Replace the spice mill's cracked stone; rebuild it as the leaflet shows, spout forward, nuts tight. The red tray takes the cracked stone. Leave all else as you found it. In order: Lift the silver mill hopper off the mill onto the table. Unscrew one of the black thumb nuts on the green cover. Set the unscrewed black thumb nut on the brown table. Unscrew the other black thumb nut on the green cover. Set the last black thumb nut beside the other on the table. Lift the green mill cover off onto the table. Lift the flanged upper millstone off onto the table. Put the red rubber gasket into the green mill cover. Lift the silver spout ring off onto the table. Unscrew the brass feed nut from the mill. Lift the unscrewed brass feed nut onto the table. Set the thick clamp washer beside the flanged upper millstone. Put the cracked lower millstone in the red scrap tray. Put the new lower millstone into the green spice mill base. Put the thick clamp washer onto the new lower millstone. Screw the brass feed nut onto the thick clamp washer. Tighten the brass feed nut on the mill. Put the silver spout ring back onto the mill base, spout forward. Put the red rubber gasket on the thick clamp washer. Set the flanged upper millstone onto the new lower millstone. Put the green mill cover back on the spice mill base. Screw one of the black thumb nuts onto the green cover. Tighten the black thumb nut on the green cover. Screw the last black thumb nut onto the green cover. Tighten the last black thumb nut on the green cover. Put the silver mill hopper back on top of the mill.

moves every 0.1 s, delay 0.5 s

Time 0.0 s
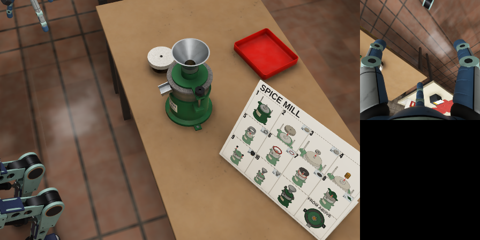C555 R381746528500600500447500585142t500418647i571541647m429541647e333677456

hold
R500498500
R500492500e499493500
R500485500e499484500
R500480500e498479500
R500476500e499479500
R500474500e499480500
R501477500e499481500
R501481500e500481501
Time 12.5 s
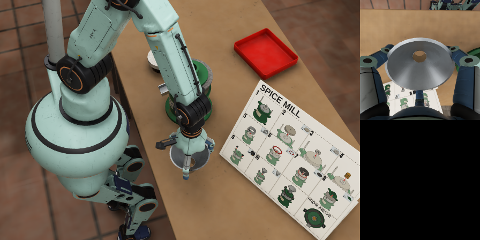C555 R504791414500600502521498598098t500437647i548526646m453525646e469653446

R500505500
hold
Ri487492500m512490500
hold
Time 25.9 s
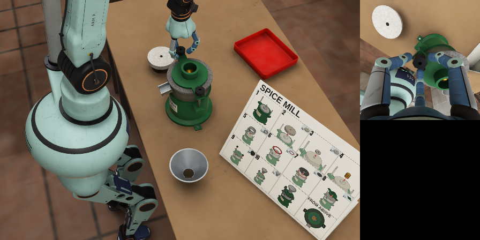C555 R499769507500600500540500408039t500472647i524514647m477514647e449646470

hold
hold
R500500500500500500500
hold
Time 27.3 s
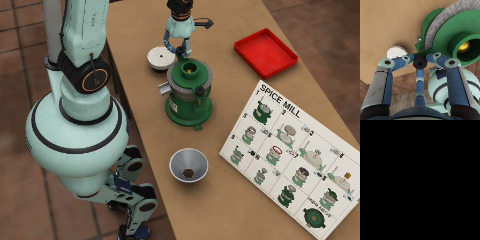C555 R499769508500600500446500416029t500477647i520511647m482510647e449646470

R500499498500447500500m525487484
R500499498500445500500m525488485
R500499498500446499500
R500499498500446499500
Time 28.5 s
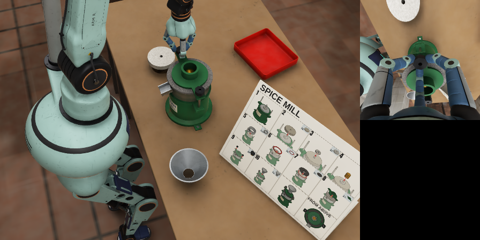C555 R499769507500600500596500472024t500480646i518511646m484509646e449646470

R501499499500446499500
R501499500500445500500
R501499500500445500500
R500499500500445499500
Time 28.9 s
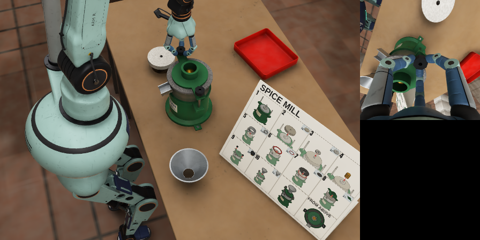C555 R500769507500600500585500552024t500480646i518511646m484509646e449646470

R500499500500446499500
R500499500500445500500
R500499500500446500500
R499499500500445499500
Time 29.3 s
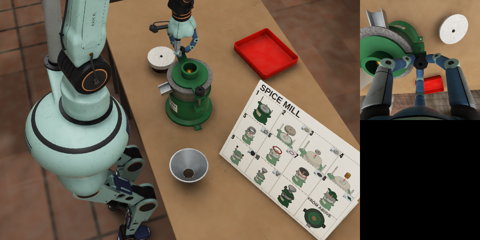C555 R500769507500600500520500598024t500480646i518511646m484509646e449646470

R499499500500446499500
R499499499500446500500
R499499499500446500500i476482483m526489484
R499499499500446500500
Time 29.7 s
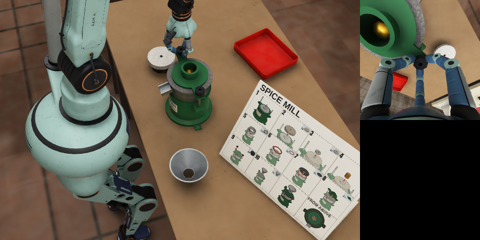C555 R500769508500600500441500581024t500480646i518511646m484509646e449646470

R499499499500450500500
R499499499500469500500
R500499499500489500500
hold
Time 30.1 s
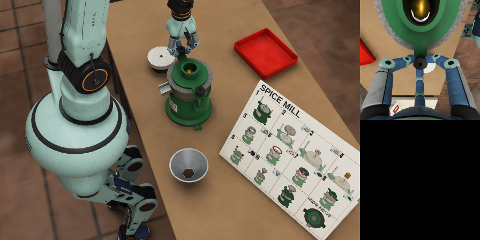C555 R500769508500600500401500511024t500480646i518511646m483509646e449646470

hold
Rt500516493i482486489m520491489
R500499499500502500500t500505498i493495497m507497497
R500499499500503500500t500499500i501500500m499500500
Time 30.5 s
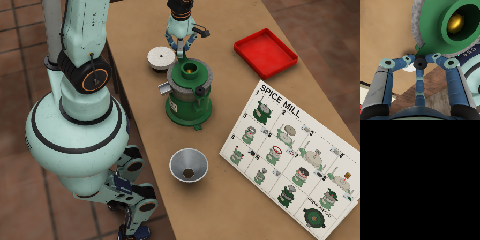C555 R499769508500600500411500454024t500480646i518511646m484509646e449646470

R500499499500506500500t500497500i503502500m498502500
R500500499500523500500t500496500i504502500m496502500
R500500500500541500500t500495499i505503500m495504500
R501500500500551500500i503502500
R501500500500553500500t500498500m497502500
R501500500500554500500
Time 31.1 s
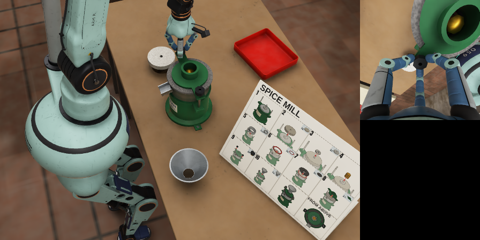C555 R499769508500600500410500455026t500478647i519511646m482510646e449646470

R501500500500554500500
R501500500500555500500
R500500499500554500500
R500500499500554500500
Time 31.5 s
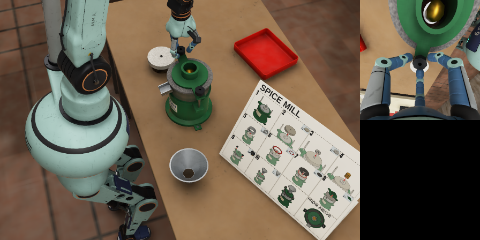C555 R499769507500600500400500506038t500473646i523514646m477513646e449646470

R500500499500553500500
R500500500500554501500
R500500500500553501500
R500500499500553500500
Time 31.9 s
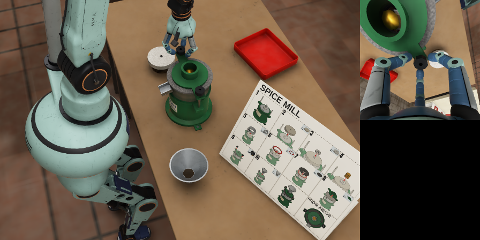C555 R500769507500600500437500578039t500472647i524514646m476514646e449646470

R500500499500555500500
R499500500500554500500
R499500500500554500500
R499500500500553500500
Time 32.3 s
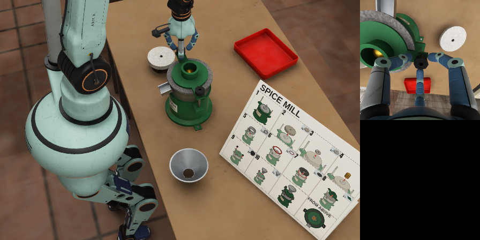C555 R500769507500600500514500599039t500472647i524514646m476514646e449646470

R500500500500553500500
R500500500500553500500
R499500500500555500500
R499500500500555500500
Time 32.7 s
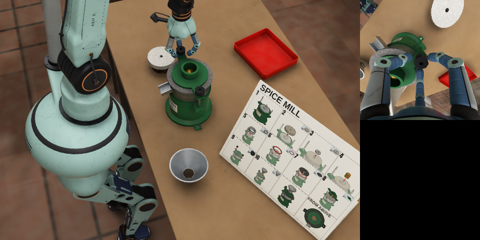C555 R500769507500600500582500557039t500472647i524514646m476514646e449646470

R499500500500554500500
R500500501500554500500
R500500501500554500500
R500500501500553500500
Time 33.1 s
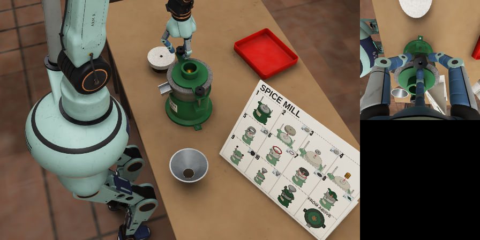C555 R500769507500600500598500480039t500472647i524514646m476514646e449646470

R500500500500554499500
R500500500500553500500
R500500501500551500500
R500500501500532500500
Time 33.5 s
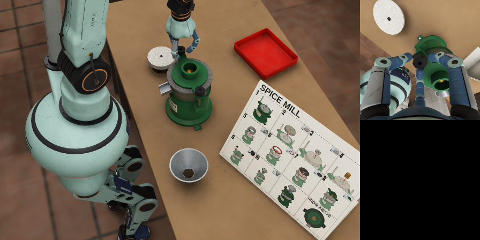C555 R499769507499600500551500414039t500472647i524514646m476514646e449646470

R500500500500510500500
hold
hold
hold
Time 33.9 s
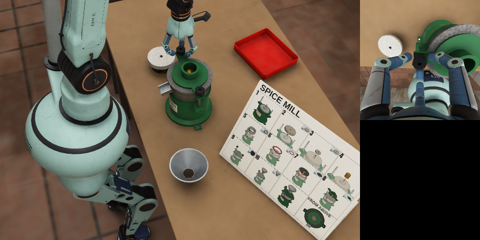C555 R499769507500600500473500404039t500472647i524514646m476514646e449646470

hold
hold
R500501500
hold
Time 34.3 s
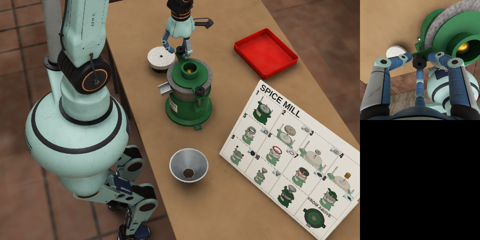C555 R499769507500600500447500415039t500472647i524514646m476514646e449646470

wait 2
Rt500505500i492495500m508495500
R500500500500499500500
R500500500500498500500t500505500i496498500m504498500
R500500500500498500500t500505500i501500500m503498500
R500500500500498500500t500505498i494496497m506497497
R499500500500495500500t500512494i483489491m517491491
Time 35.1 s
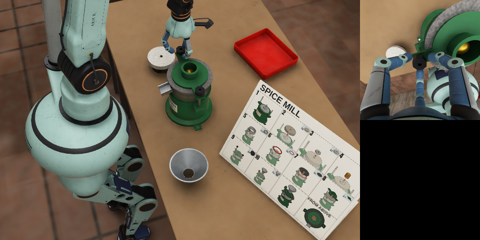C555 R499769507500600500447500415039t500473647i523514646m476514646e449646470

R499500500500479500500t500515493i479488489m520489489
R500499499500461500500
R500499499500451500500t500516492i478488488m520489488
R499499499500447500500t500518491i476487486m523488486
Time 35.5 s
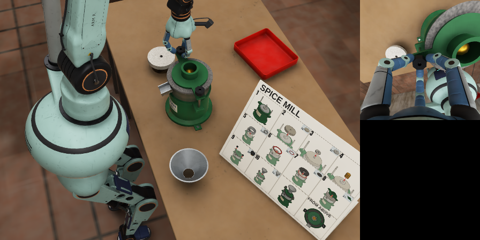C555 R499769507500600500450500414028t500477647i520512647m482510647e449646470

R499499499500446500500t500520490i474486484m525487484
R499499499500446500500
R499499499500445500500
R499499498500446500500
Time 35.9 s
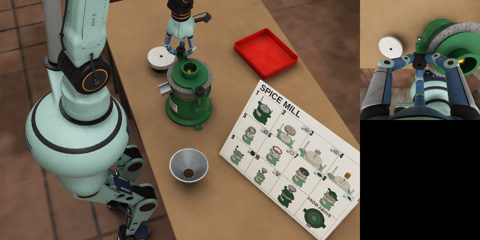C555 R499769507500600500488500401025t500478646i518510646m483509646e449646470

R499499498500447500500
R499499498500446500500
R500499498500446500500
R500499498499446500500
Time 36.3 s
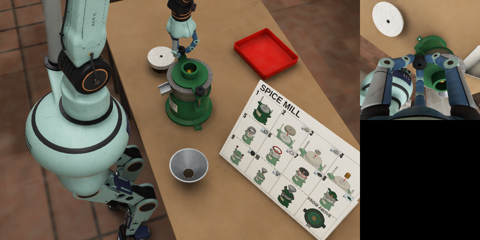C555 R500769507500600500565500424024t500479646i518510646m483509646e449646470

R500499498499446500500
R501499498500445500500i472487483m524485484
R501499498500447500500
R501499498500446500500
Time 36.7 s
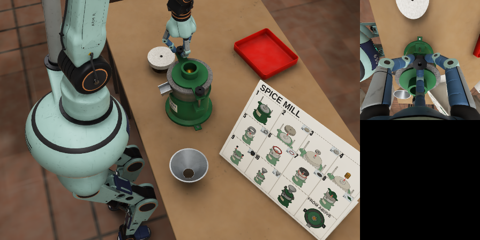C555 R500769507500600500600500495024t500479646i518510646m484510646e449646470

R501499498500445500500
R501499499500446500500
R501499499499446499500
R502499499500447499500
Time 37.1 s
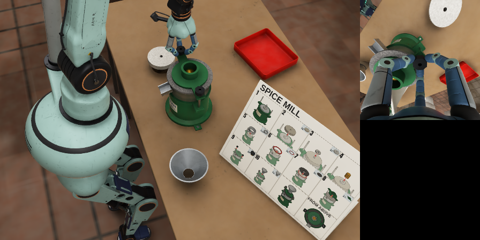C555 R500769507500600500572500570024t500479646i518510646m484510646e449646470

R502499499500446500500
R501499500500446500500
R501499500500445499500
R501499500500446499500
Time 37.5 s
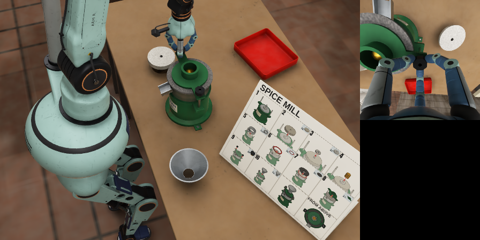C555 R499769507500600500498500600024t500480646i517511646m483510646e449646470

R501499500500447499500
R501499500500446499500i475486483m526487483
R500499500500445500500
R500499501500449500500
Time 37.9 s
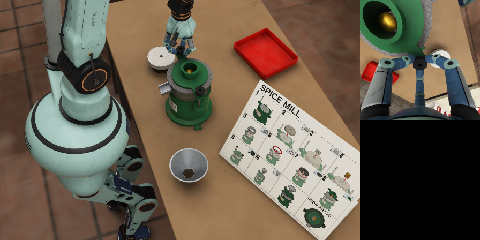C555 R499769507499600500425499566024t500480646i517511646m483510646e449646470

R500499501500469500500i475486484m527486483
hold
hold
hold
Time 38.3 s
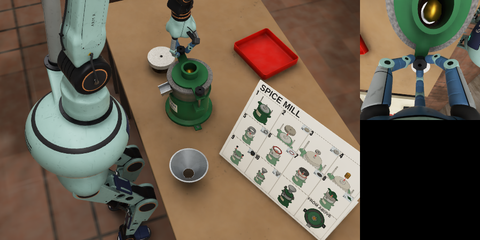C555 R499769507500600500400500490024t500480646i516511646m482510646e449646470

Rt500509496i486492493m515493493
R499499500500502499500t500499500i499500500m501500500
Rt500498500i502501500m498501500
R500500500500505500500t500497500i503502500m497502500
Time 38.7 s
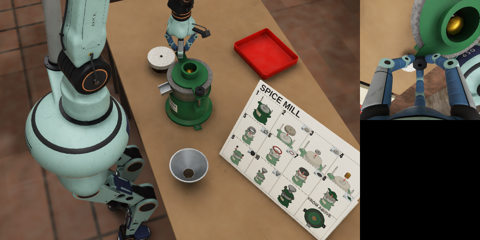C555 R500769507500600500411500454024t500480646i517511646m483510646e449646470

R501500500500522500500t500497500i503502500m497502500
R501500500500541500500i502502500
R500500500500550500500i502501500m497502500
R500500500500552500500i502501500
R501500500500552500500t500499500
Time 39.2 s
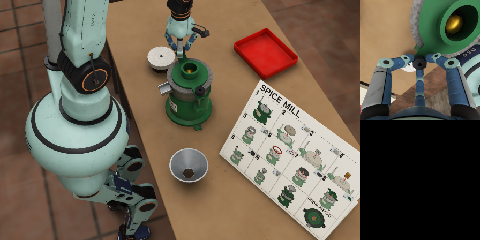C555 R499769507500600500410500456029t500477646i519512647m481511647e449646470

R501500500500553500500
R500500500500553500500t500499500i501500500
R500500500501553500500
R500500499501554500500t500499500
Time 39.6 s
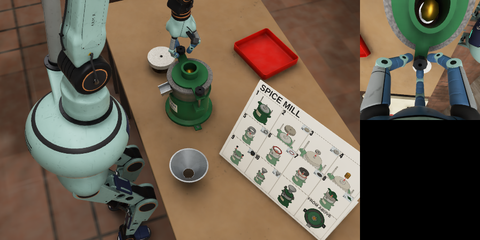C555 R500769507500600500401500516035t500474646i522514647m478513647e449646470

R500500499500553501500
R500500499500553501500
R500500499500552500500
R500500500500553500500
